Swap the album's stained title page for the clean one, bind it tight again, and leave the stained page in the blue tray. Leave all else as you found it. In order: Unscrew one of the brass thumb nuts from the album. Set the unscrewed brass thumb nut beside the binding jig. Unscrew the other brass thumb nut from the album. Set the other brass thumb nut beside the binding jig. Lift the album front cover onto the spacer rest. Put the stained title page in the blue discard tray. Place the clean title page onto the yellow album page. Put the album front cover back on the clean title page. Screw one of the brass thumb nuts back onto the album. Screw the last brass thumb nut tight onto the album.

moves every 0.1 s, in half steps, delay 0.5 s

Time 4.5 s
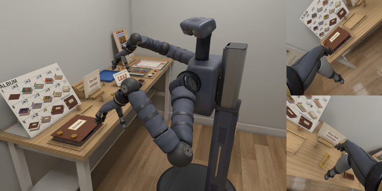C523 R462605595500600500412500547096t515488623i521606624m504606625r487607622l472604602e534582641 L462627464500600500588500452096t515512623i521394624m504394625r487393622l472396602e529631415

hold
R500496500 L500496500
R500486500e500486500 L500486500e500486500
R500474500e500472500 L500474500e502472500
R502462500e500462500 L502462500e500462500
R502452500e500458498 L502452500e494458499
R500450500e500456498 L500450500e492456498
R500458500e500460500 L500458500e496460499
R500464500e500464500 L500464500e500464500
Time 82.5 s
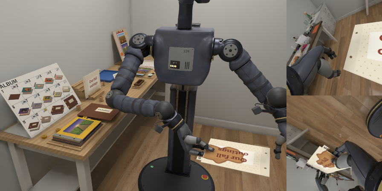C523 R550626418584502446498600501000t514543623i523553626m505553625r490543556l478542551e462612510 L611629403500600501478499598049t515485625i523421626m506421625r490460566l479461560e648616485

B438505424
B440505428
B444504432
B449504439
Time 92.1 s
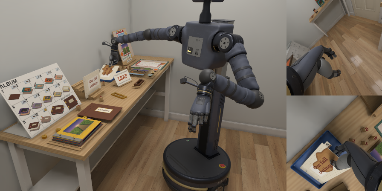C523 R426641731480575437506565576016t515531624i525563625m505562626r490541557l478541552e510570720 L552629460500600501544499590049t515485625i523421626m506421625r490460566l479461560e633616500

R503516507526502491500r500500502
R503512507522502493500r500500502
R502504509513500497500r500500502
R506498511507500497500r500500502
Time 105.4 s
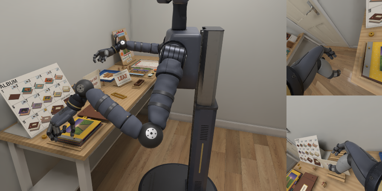C523 R419602633471551419405497532040t515519624i523574625m506574626r490540566l479539559e535594662 L414629445501600500592499540049t515485625i523421626m506421625r490460566l479461560e502616423

hold
hold
R500518502t500505500i500496500m500494499
R500536502 L502500502
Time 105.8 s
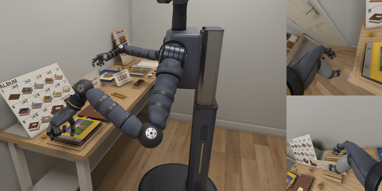C523 R417609636471549418406501534040t515519624i523574625m506574626r490540566l479539559e532600659 L414629445501600500592499540049t515485625i523421626m506421625r490460566l479461560e502616423

R500548502i500496500m500495500 L503500505
R500548502t500504500i500496500m500496500 L503500505
R500536500i500496500m500496500 L503500505
R500522500t500504500i500496500m500495500 L505500507500498500500
Rt500504500i500496500m500496500 L506500510
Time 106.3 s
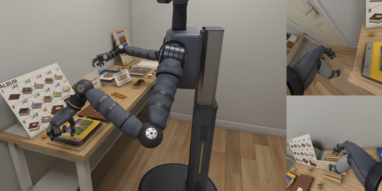C523 R417611636471549418406501534036t515521624i523572625m506571625r490540566l479539559e532601658 L414629445501600500592499540049t515485625i523421626m506421625r490460566l479461560e502616423

R500502500t500504500i500496500m500496500 L506498510
Rt500504500i500496500m500495500 L506500510
Rt500504500i500496500 L506500510
Rt500504500i500496500m500495500 L506500510
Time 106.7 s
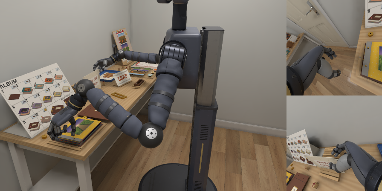C523 R417620637471549418406501534026t515526624i523567625m506566625r490540566l479539559e532605656 L414629446500600500592499540049t515485625i523421626m506421625r490460566l479461560e502617424

Rt500504500i500496500m500495500 L506500510500498500500
Rt500504500i500496500m500495500 L504500509
Rt500504500i500495500m500495500 L505498507
Rt500504500i500495500m500495500 L505498507
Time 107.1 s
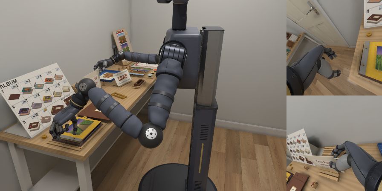C523 R417621637471549418406501534016t515530624i523563625m506560625r490540566l479539559e532605656 L416629448500600500591499541049t515485625i523421626m506421625r490460566l479461560e502617425

Rt500504500i500495500 L503500505
Rt500501500i500495500m501500500 L502500502
Rt501514495i499494497m500493496r500500499l500501499 L502500502
R500492500t503528487i497489494m499486492r500500497l500500498
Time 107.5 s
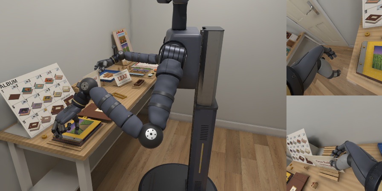C523 R417621637471549418406501534006t515535624i523558625m506554625r490540566l479539559e532605656 L417629450500600500591499542049t515485625i523421626m506421625r490460566l479461560e502618425

R500482500t505537479i496484491m498481488l501500497
R500464500r500500497l501500497
R500448498i497483491m500481488r500500497
R502434500r500500497l500500498
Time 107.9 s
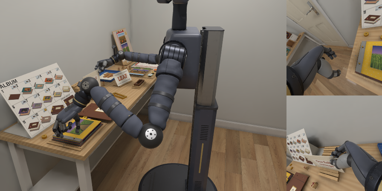C523 R417621637471549418406501534000t515537625i524552626m506552626r490540566l479539559e532605656 L418629451500600500591500542049t515485625i523421626m506421625r490460566l479461560e502618425

R502434500i499482491r500500497l500500498
R500458500
Ri496483491r500501497l500501498
hold
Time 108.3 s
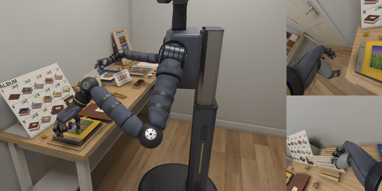C523 R417615637471549418406501534000t514541623i520552624m505551625r490540562l479539556e532602658 L418629451500600500591499542049t515485625i523421626m506421625r490460566l479461560e502618426

R500500500498500500500
Ri495484492r499501499l500501499
R501500496500500498500
R498500479500502492500
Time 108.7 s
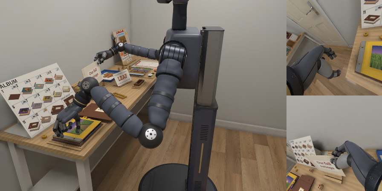C523 R417604636471549418406501534000t516541623i522552625m506550624r491540559l479539554e532598660 L418629451500600500591499542049t515485625i523421626m506421625r490460566l479461560e502618426

R495498458497502485500t504534481i498481490m499483489r500501499l500501499
R492498431493504474500
R491500410491504465500
R489500401492504463500t502534480i496482491r500501499
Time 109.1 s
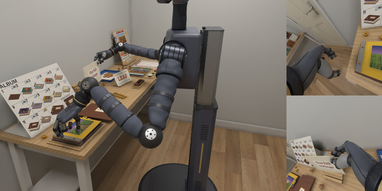C523 R417604636471549418406502534000t516541623i522552625m506550625r490541557l479541552e532598660 L418629451500600500591499542049t515485625i523421626m506421625r490460566l479461560e502618426

R489500401492506463500
R490498404492506463500
R490498404492504463500
R488500403492504463500
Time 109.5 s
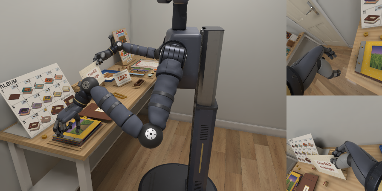C523 R416604625477550417408517536000t516541623i524552625m505549624r490542556l478542551e526596660 L418629451500600500591500542049t515485625i523421626m506421625r490460566l479461560e502618426

R489500401492506461500
R491500402492506461500
R490500404492504463500
R490500404492504463500
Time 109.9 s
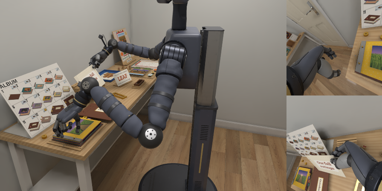C523 R414604603488550414418544537000t516541623i523552625m505550624r490543556l478542551e512596655 L418629451500600500591500542049t515485625i523421626m506421625r490460566l479461560e502618426

R491500402492504463500e433486440
R491504402492504463500
R490510404494504464500
R492526406494504464500
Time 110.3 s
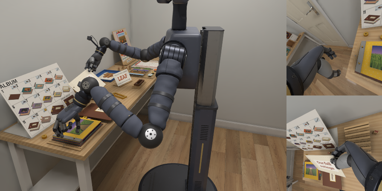C523 R412605582498547412436567537000t516541623i523552625m505550624r490543556l478542551e496595644 L418629451500600500591500542049t515485625i523421626m506421625r490460566l479461560e502618426

R491542408491506465500
R491554408491506465500
R491558408493504466500
R491560408493504466500t501534481i496483491m499483489
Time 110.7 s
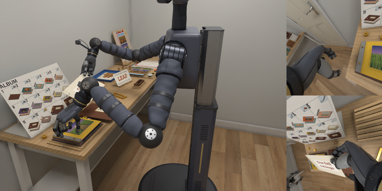C523 R410605560508540409458584534000t516541623i523552625m505550624r490543556l478542551e482593629 L418629451500600500591500542049t515485625i523421626m506421625r490460566l479461560e502618426

R492558412493506468500
R494546431493506474500
R496530454496504483500i495484493e486484452 L502500500500500502500
R497516477498502491500e491484477 L502498500
